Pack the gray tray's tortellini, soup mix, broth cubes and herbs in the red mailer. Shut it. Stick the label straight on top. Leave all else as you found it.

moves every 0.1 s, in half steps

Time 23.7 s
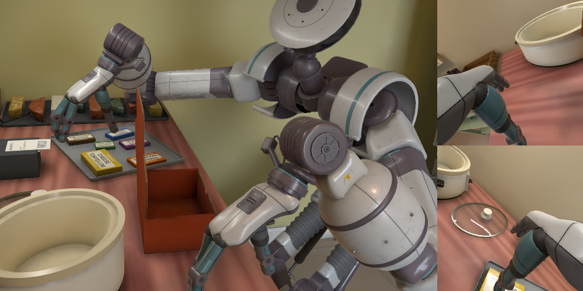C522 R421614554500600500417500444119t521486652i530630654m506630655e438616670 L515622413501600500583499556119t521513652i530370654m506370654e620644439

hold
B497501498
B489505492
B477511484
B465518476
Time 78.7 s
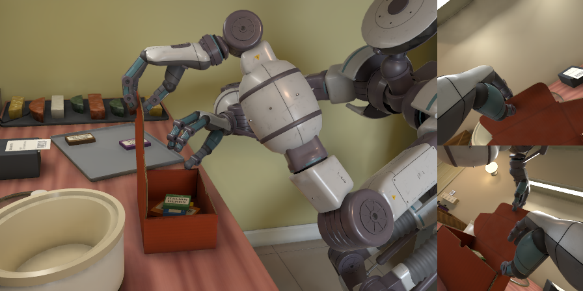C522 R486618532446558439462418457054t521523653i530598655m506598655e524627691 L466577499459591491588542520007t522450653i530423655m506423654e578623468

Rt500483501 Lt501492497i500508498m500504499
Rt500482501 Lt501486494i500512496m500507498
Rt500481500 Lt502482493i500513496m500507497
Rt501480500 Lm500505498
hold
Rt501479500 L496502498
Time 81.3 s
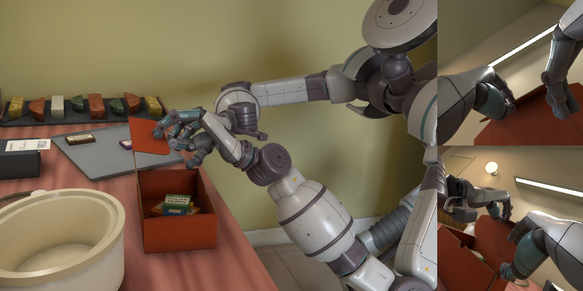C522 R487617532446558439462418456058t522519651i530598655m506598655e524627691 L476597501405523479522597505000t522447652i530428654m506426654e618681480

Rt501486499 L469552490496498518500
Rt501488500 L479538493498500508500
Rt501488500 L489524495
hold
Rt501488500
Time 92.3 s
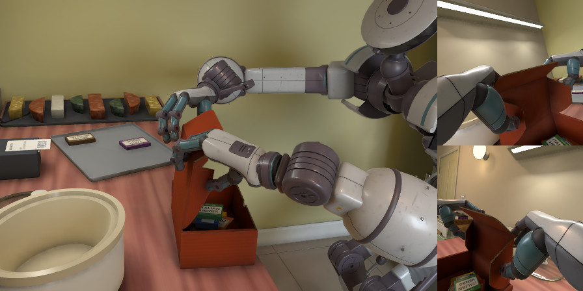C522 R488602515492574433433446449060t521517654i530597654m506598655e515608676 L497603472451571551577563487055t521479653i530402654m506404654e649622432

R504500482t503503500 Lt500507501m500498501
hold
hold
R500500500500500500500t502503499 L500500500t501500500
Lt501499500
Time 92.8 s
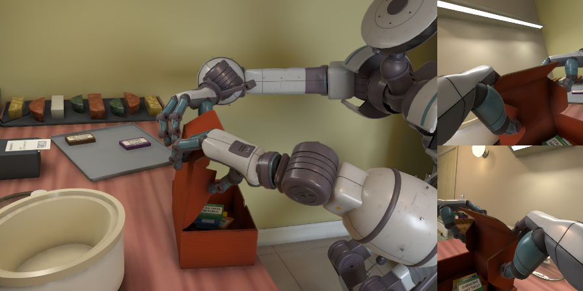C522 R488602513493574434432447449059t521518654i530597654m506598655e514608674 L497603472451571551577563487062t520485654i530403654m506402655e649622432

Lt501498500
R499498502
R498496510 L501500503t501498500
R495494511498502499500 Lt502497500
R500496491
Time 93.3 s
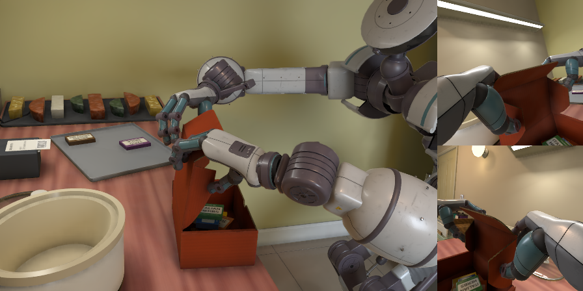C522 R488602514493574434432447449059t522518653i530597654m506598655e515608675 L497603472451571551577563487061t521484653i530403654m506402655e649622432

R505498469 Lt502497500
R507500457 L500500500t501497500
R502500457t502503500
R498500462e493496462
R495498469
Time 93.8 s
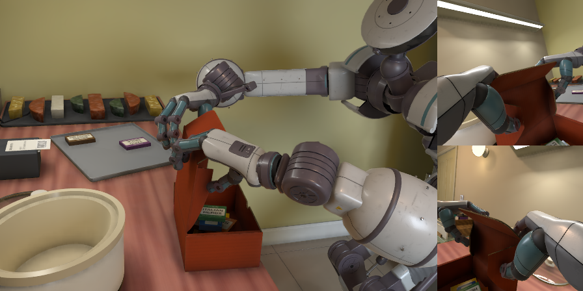C522 R488601506493574433432447449059t521519653i530597654m506598655e513608667 L497603472451571551577563487058t521481653i530403654m506402655e649622432

Rt503503501
R499500493
hold
Lt502499500
hold
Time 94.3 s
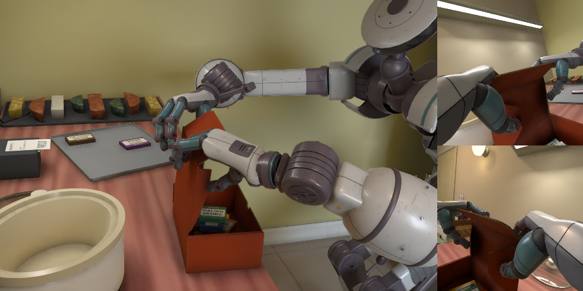C522 R487601504492574433432447449057t521520654i530597654m506598655e513608665 L497603472451571551577563487058t521481653i530403654m506402655e649622432

R507500503499502502500 L506500492501502498500
R517498516499502506500t503501500 L511498481502504496500t503499500
R530502531497502512500 L525500461502508496500
R541510545495502520500 L538504445501510498500
R541530541494502528500t502500499 L542522451498510510500
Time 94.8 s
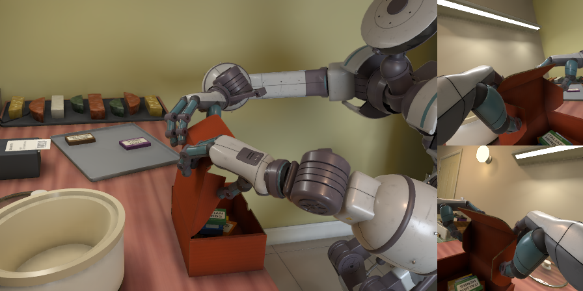C522 R492602509485572432436441451057t523521654i530598654m506598655e514612670 L502603465455571554577561484059t524481653i530402655m506402655e651623432

R534544527494500532500t501499499e522568534 L537542473495506524500t499499499e554526503
R527556513494500532500e523576522 L529558494493502530500e560538508
R522558510492500532500t499498500e527580517 L525558498492500532500t498500499e552552515
R519548507493500525500i500497500 L520548500495500526500t498500500e533558520
R511536505496500518500t498499501 L513536500496500518500e520548518
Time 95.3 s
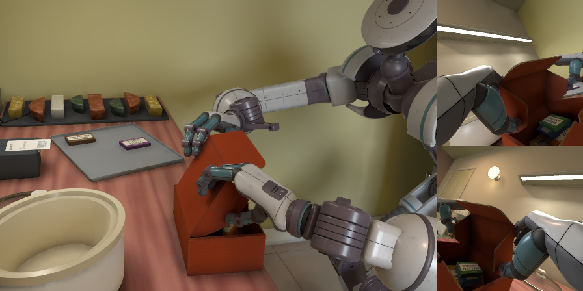C522 R499613514466560428455422456059t523519653i530599654m506598655e520630676 L510614462439561551560577479058t522480652i530402654m506402655e663633435

R506520501499500511500t498499500 L506520501498500510500t498501501e508528510
Ri499496500 Le500512504
Rt499500500i499495501 Li500502500
hold
Ri500495500 Li500502500
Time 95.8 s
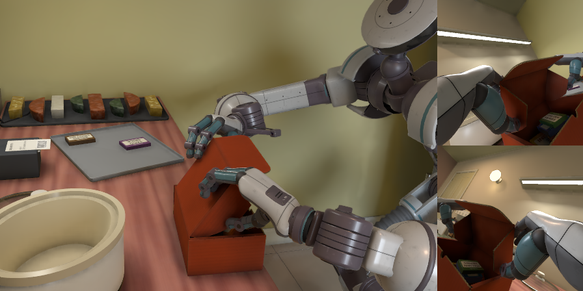C522 R500614514464559427458420457059t522519653i529598655m506598655e521633677 L510616462437559550557579478058t521481653i530402655m506402655e665636436

L499506497i500502500
Ri500495499 L502508490t501500500
L504510486
L502516490
R497504497 L500520496i499503500
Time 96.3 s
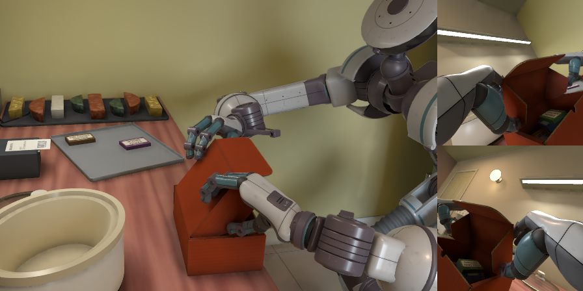C522 R499614514464559428458421456058t522519653i530596655m506598655e521633677 L511617460437559551557579478059t521481653i530401655m506402655e665637437

R501506489i500498500 L499518497
R502510486500498500500
R501518487i500502500 L498508499
R497522497i500503500 L497506501i500505500
R492516503 L491506505e496498498
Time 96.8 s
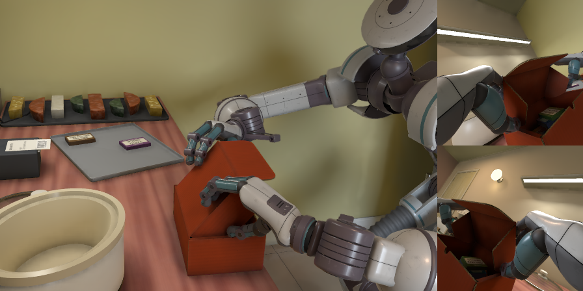C522 R500617512465559427458421456057t521520653i530597654m506598655e522636675 L511619460437559551557579478058t521481653i530402655m506402655e665639437

R482508511i500501500 L480504511t500501500e485500500
R465506519 L464506521e471504502
R451506530t498497500 L452504533e458510505
R443504538t498496500i500499500 L445504538e451510506
R441502541t497494500 L443504542e447508506
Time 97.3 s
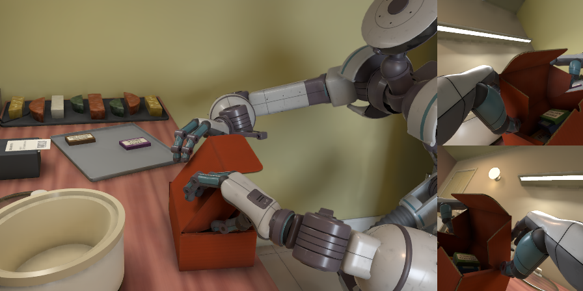C522 R492618517465559427458421456055t523523653i530598655m506598655e523634681 L503620465438559551557579478057t522481653i529406655m506402655e657640438

R440502539 L441504541i500499500e447508506
R442502539 L443504542e446508508
R446504537 L444502540i501498500e449506510
R449504534t499495500 L449502538e456504509
R463504523 L462504529i501499500e466502506
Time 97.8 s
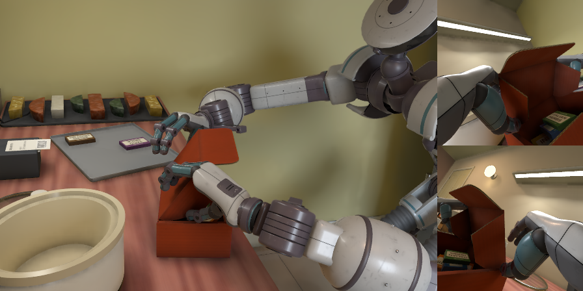C522 R478618527465559427458421456057t521520653i530597655m506598655e524629690 L490619474438559552557579479059t521482653i530404655m506402655e644641440

R475504515 L476504518i500499500e480502504
Rt499494501 L487504509e493500501
hold
Lt499499500
hold
Rt499494500 L498502499500500500500i500500499
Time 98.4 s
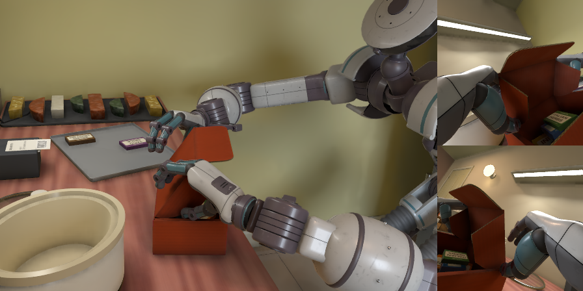C522 R475618529465559428458421456057t522520653i530597655m506598655e524628692 L487619476438559551557579478059t521482653i530403655m506402655e641641440

hold
Rt498493500 L497502501t500498500
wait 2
L498502499500500500500i500500501
Rt498493500
hold
Rt498492500 Li500501500
R503498499500502500500 Lt500502500i500498500m500497500
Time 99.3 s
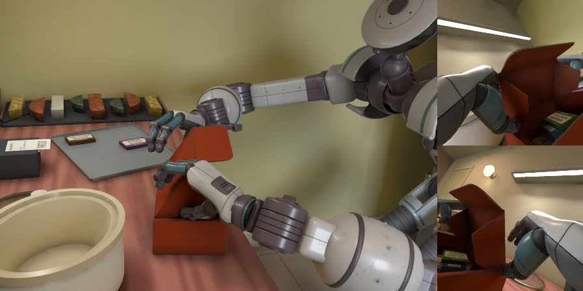C522 R475617529465559427458421456058t521519653i530597655m506598655e524628692 L487619476438559551558579478059t521481653i530402655m506402655e641641440

R512482497500508500500 Lt500506500i500494500m500494500
R534470494500514500500 Lt501507500i500493500
R567474489500520500500t501500500e497522472 Lt501506500
R578490489500520500500t501505500e500530471 Lt500507500i500497500
R552510493t502506500 Li500499500
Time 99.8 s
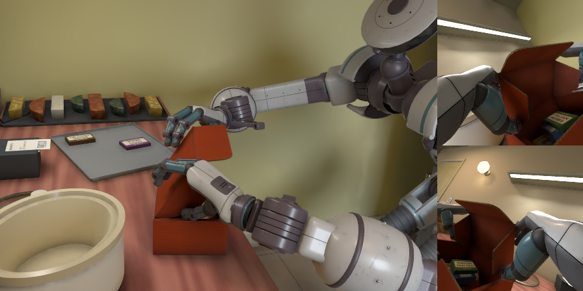C522 R486613528457559432452421461063t520514653i530597655m506598655e524631687 L487619476438559551558579478068t522485653i530395655m506397655e641641440

R519522498 Lt500507500
R500528500t501503500 Li500501500
R498528499t501501500 Lt500507500i500502500
R499524497i500496500 Lt500507499
R499516497 L500500496500498500500
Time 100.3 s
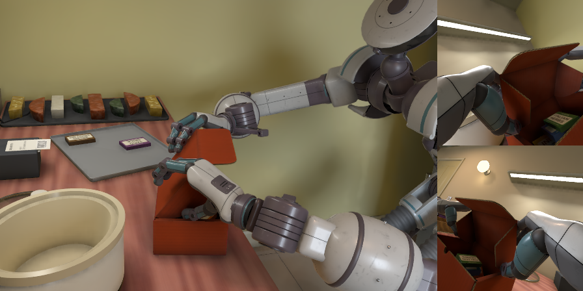C522 R488617528455559433452421463059t521521653i530602655m506598655e526636687 L487619476438559551557579478069t521486653i530396655m506397655e641641440

Ri500493500 L500490487497496497500i500501500
R497514497i500492500 L505470476493492490500t500507500
Rt501496501i500491500 L515438463490486484500
R498510499i499490500 L530408459486482478500t497500500
Rt499493501i499490499 L540394475484480473500t499495500e531382461
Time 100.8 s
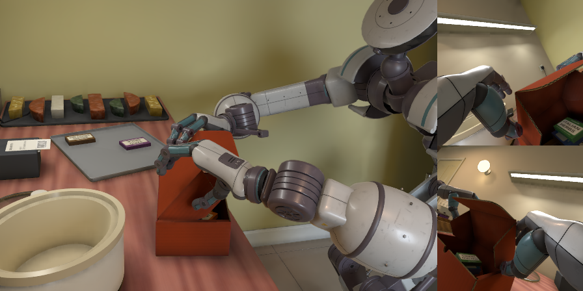C522 R488618527455559433452421462056t522523653i530600655m506598655e526636687 L490609470440568542567571479076t522493653i530397655m506397655e645626434

Rt499493500 L543396487483478470500e521398472
Rt499492500i499491499 L544402496484476468500t500495501e506414483
Rt499491500i499491499 L537418510484476468500
Rt499490500 L521448545483476470500t500499500
Rt500490501 L504480577483476470500
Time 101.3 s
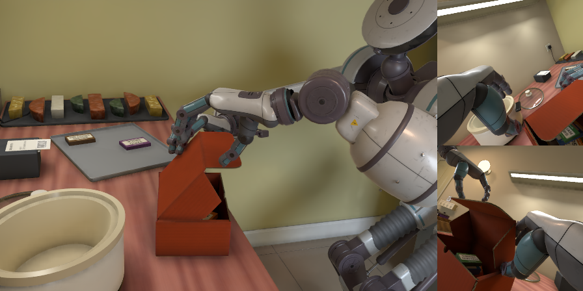C522 R488618527455559433452421462055t521522653i530598655m506598655e526636686 L501587472457588518588546487070t522487653i530397655m506397655e645605430

Rt500489501i499491499 L493500600483476470500
L489510610485478471500
Rt500488500 L491516615487482476500e401476525
Rt499487500 L491520606489488482500e411480527
L495516579492494488500e435484523
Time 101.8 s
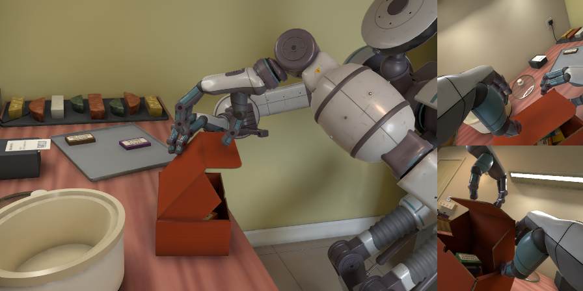C522 R488618527455559433452421462055t522522653i530596654m506598655e525636686 L500590498474597502597526497071t521488653i530397655m506397655e622599435

Rt499486500i500492499 L495512548496496494500
Rt499486500 L497508521
Rt499485500i500493499 L497504505
hold
R500514500500500500500t499484500i500494500
hold
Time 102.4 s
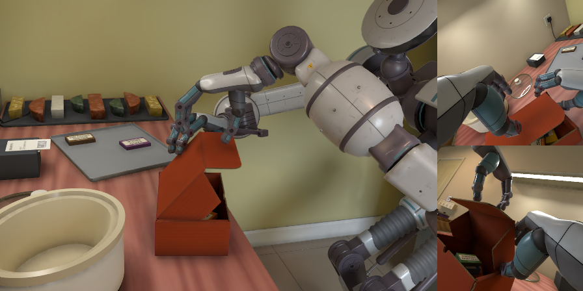C522 R488618527455559433452421462055t522521653i530596654m506598655e525636687 L499591503475597500597525498071t521488653i530397655m506397655e617599437

Ri499495500
Rt498483500
hold
Rt498482500i500495499 L496502500
Ri500496499
R498514499t498481500
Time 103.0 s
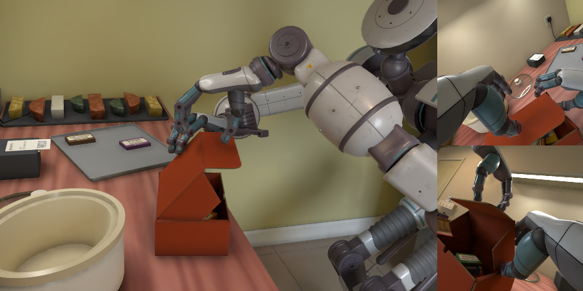C522 R488618527455559433452420463055t522521653i530596655m506598655e526636686 L499591503475597500597525498071t521488653i530397655m506397655e617599437

hold
Rt498480500
Ri500497500 L498504499t500499500i500501500m500501500
Rt498480500 L501532498t500495500i500504500m500505500
R500512500t498479500 L503568495500498500500t500492500i500508500m500508500
Ri500497500 L505592494501498503500t500489500i500510500m500511500
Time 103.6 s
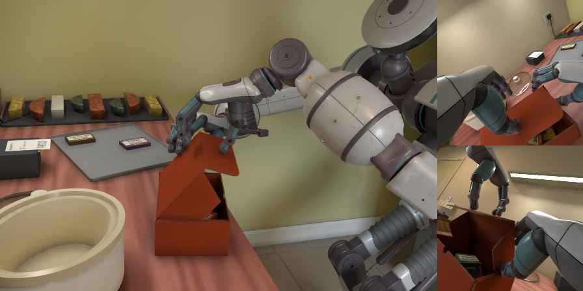C522 R488617527455559433452421463056t522520653i530596655m506598655e525636686 L500597502476597500597524499063t522484653i530401655m506401655e619602436

L507594494499500506500t500489500i500511500m500506500
Rt498479499i500501500 L508580497500500513500t500497500i500503500m500502500e555536486
Ri500503500 L505564498500500520500t499497499i500502499m500501499e559530486
Rt497478499 L505550498500500524500
Ri500502500 L507542499499500526500
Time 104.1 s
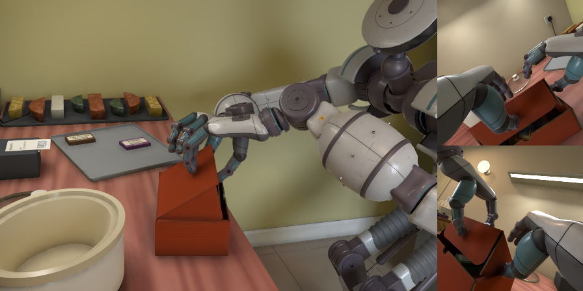C522 R488617527455559433453420463057t521519653i530596655m506598655e526636686 L502615502462592500592538499046t522475652i530409654m506408654e632610433

R498514499 L508538497501500522500t499498500
L507532499501500516500
Rt498478498 L503522497t499497500i500502500m500502500
R496514498 L500512500t499497500
Lm500502500
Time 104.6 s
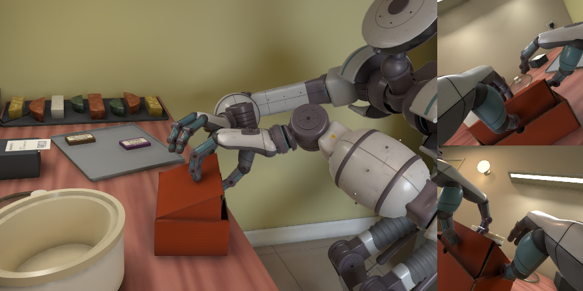C522 R488617528455559433452420463059t522518653i530597655m506598655e526636687 L504620502453589500589547500043t522474652i530411654m506410654e640614432

Lt500497500i500501500m500502500
Rt498481499 Lt500497500
Rt498482499
Rt498483499
Rt498485499
Rt498486499
Rt498487499
Rt499488499
Rt499489499
Rt499490499 Li500501500
Rt499491500
hold
Rt499491500
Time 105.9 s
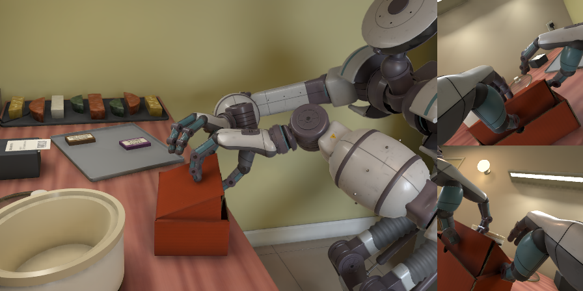C522 R488618528455559433452421462057t522519651i530597655m506598655e526636687 L504620502454589500589546500042t522474653i530411654m506411654e640614432

Rt499492500
hold
Rt499493501
Rt499494501
Rt499495501
L498504499t500498500
Rt499495501 L511506501501502494500t500499500
R498506499 L522510501499502488500t500501500i500499500
R497498505 L525520503499500488500m500500499
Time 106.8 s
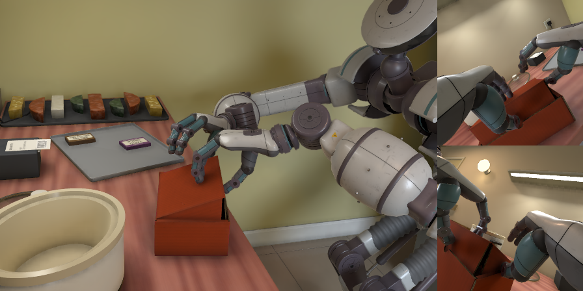C522 R488618528456559433452421462056t522521651i530597655m506598655e526636687 L506621502457590501590543499047t522476653i530409654m506408655e641613431

R500486515501502503500t498494502 L525530503501500489500t500500499i500501500m500502499
R502466529e497470525 L522540504500500491500t500501500i500500499m500501500
R503448541501502503500t499498501e497456536 L519540502501500494500t500504500i500497500m500498500
R502440547501504503500t500502501e498452539 L512536503t500508501i500492501m500493500
R502446543503504503500t501503500 L508526502i500492501m500491500
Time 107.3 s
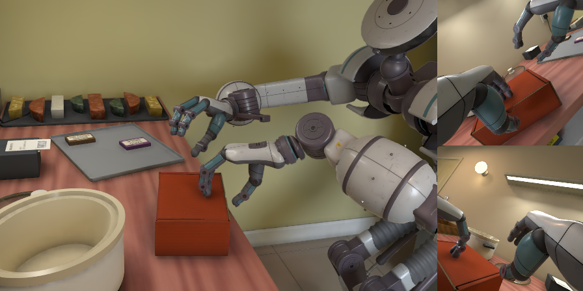C522 R488609535453559434452420463061t521516653i530597655m506598655e525629693 L511629503462592501592538499053t522479653i530406654m506404654e645615431

R502462529 L504518502t499505500m501492500
R501478518 L500512500
R499494506 L498510499i500499500
Lt500501500i500499500m500498501
R498502499 Lm500499501
Lm500500501
hold
Lm499501501
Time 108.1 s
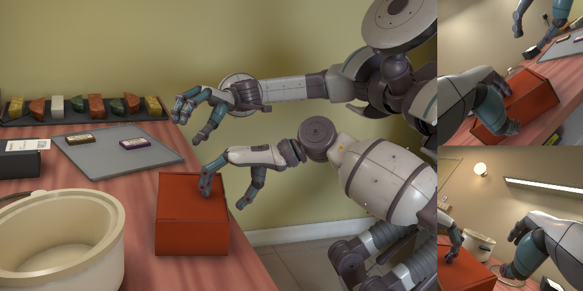C522 R489603540452559435453420462059t522518653i530597655m506598655e526625697 L512631503461592500592539499066t521485653i530400655m506397654e646615431

Lm499502501
R496504500
L496508498500500496500m500502501
Lm500503501
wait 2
R487504505500504500500t500502500i500498500m500497500 L488510503m500503501
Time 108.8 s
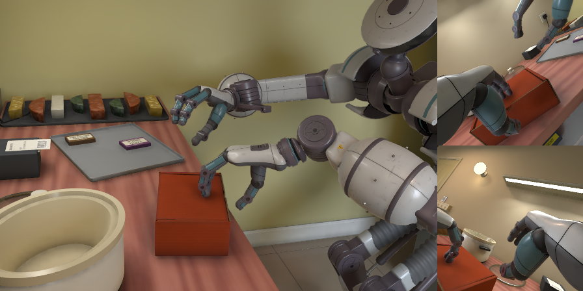C522 R489603540452559435453420462059t522518653i530597655m506598655e526625697 L512631503461592500592539499065t521485653i530400655m506398654e646615431

R468506512500506500500t500505500i500494500m500494500 L475510506m499504501
R440510525500512500500t500509500i500491500m500491500e505496513 L465510510e461508508
R415514536503516499500t500511500i500489500m500490500 L459512512e456508510
R403516543503518499500t500510500i500489500m500489500 L459514512m501497502e457510511
R399516544502520501500t500509500i500495500m500495500 L465512510m501495502
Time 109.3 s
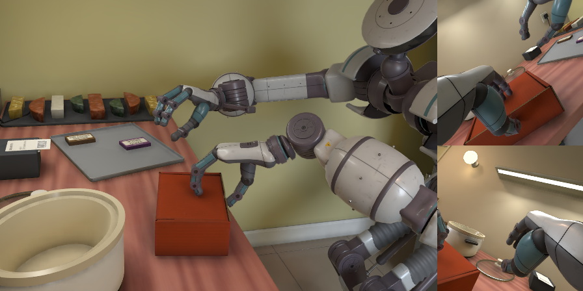C522 R473606547445560441449421467035t522530653i530584655m506585655e527624700 L505630505461592500592539499062t521485653i530400655m505405653e638617433

R399516544502520501500t500502500i500496500m500495500 L478500505m501494502
R397518543502520501500t500502500 L487480500m501494502
R397514543500522500500t500499500m500499500e499502497 L490444498501504498500
R400512544500522500500t500507499i500495499m500498499 L489414495499510497500t500498501m500499500
R402510545502522501500t500502500i500499500m499500500 L483416485496520494500t500497501m500501499
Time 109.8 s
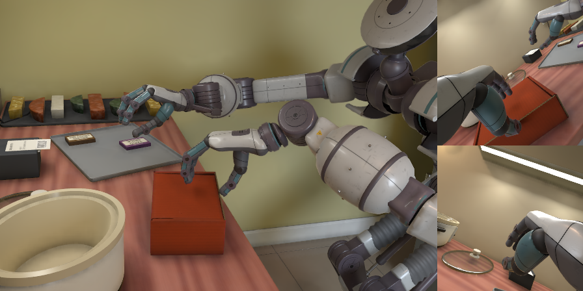C522 R447609559436560452444421476026t522534653i530580654m506581654e527625700 L502621505463593501593537496066t522485653i530400655m506398656e632614433

R402514545502520501500t500503500i500498500m500498500 L473440477496530489500t500498500
R399516542502520501500t500507498i500496498m500497499e491500485 L465464471496536489500t500499500
R399516542502520501500t500499500i500502500m500501500e489496482 L463478470496536489500e474478504
R399512542502522501500m500501501e489498477 L463484470495536491500t500501500e468482507
R403514543502522501500m500502501e489502471 L465482471493536490500
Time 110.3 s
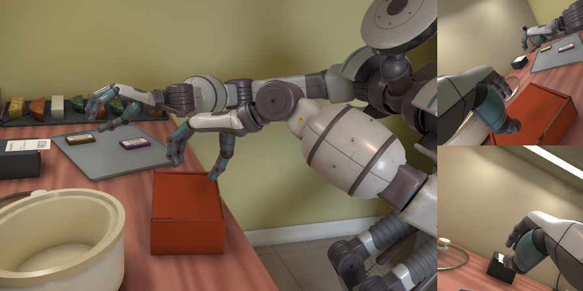C522 R421613571429561465440421484022t522537652i530579654m506580654e525625696 L494611499472596506590528468064t522484654i530400655m506399655e626607434

R404514542502520501500e488502468 L465484471493536490500
R410514538502518501500e486502467 L464486473494536489500
R429510529502514501500 L465488471496536489500
R454506519500510500500 L464488473495538491500
R478500510 L465486471493536490500
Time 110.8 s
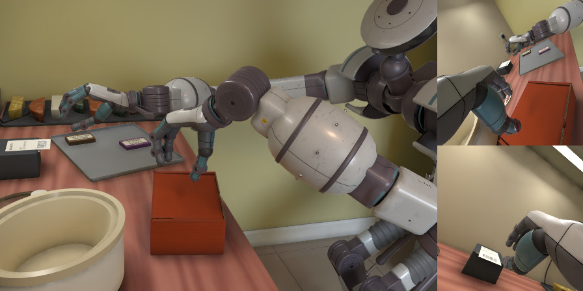C522 R401616580425562476438422492025t522535653i530580654m506580655e523625690 L486608492484598509577519439064t522484654i530400655m506399655e612605439

L466486473493536490500
L465486475493534490500
L467488476493532490500
L473490481494526493500
L483494488495516496500
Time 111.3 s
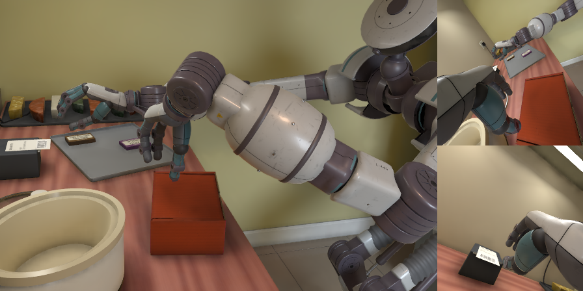C522 R400616580425561476438422492025t522535653i530580654m506580655e522625689 L478605486494599508557510419064t522484654i530400655m506399655e594600449

L494496495497508497500
L499498497
hold
hold
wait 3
R502500501 L502500501
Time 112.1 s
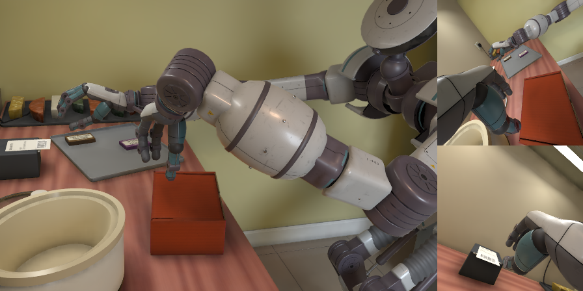C522 R400615580425561476438422492025t522535653i530580654m506580655e522625689 L477604485496600507554509417064t522484654i530400655m506399655e591598451

hold
R502500501
hold
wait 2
R499512493 L508500497t500497500i500503500m500504500
R497528483 L516500494500498500500t500493500i500507500m500507500e519498487
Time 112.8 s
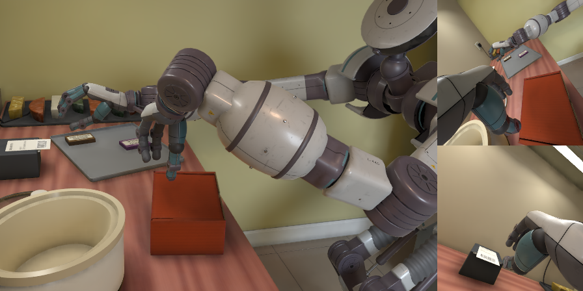C522 R401615580425561476438422492025t522535653i530580654m506580655e523626689 L477604485496600507554509417064t522484654i530400655m506399655e592598450

R491554467 L522500490t500490500i500510500m500510500
R485568456e496532456 L525500489t500489500i500511500m500511500
R471560458e491524447 L522500490500498500500t500489500i500511500m500511500
R459534466e488508448 L517500492t500491500i500505500m500505500
R457512478 L511498496t500497500i500505500m500505500
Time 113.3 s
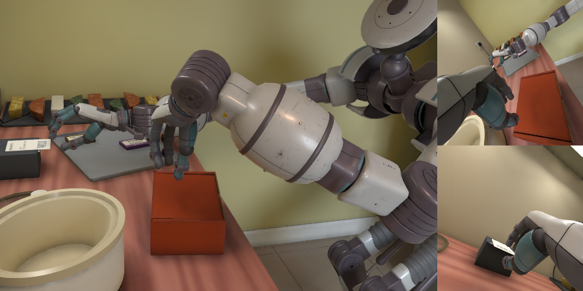C522 R395629571425561476438422492025t522535653i530580654m506580655e521631678 L483604482495600507556508418033t522469654i530415655m506415655e598599446

R467506485 Li500502500m500501500
R481500493 Lt500496498i500505499m500503499
Lt500498500i500501500m499501500
Lt500496499i500502499
R500500500 Lt500494499i500504499m500502499
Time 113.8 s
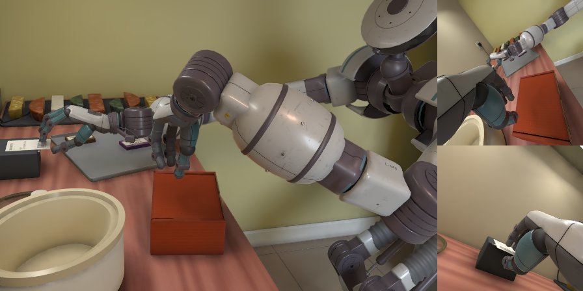C522 R390629569425561476438422492025t522535653i530580654m506580655e520631674 L484604482495600507556508418027t522466653i530419654m506418655e598599446

Lt499501500i500499500m501500500
Rt500502500i500497500m500496499 Lm500499500
Rt500504500i500496500m500494499
Ri500496500m500495500
Rt500503500i500495500m500496500
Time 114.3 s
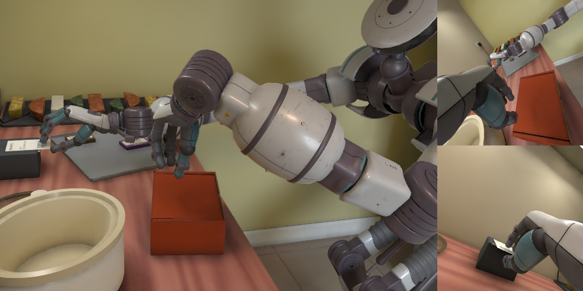C522 R390629569425561476438422492019t522538653i530577654m506576654e520631674 L484604482495600507556508418028t521466653i530418654m506417654e598599446

Rt500503500i500496500m500496500
Ri500495500m500495500
Rt499503500i500495500m500496500
Rt499503500i500495500m500501500
Rt500503501i500495500m500501500
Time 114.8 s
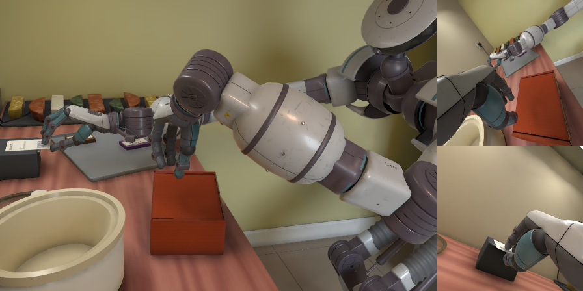C522 R390629569425561476439421492008t521542653i530570655m506572655e520631674 L484604482495600507556508418028t521466653i530418654m506417654e598599446

Rt500503501i500495500
Rt500504500i500496500
Rt500506500i500500499
Rt500507499
Rt500505498i500495498m500498499
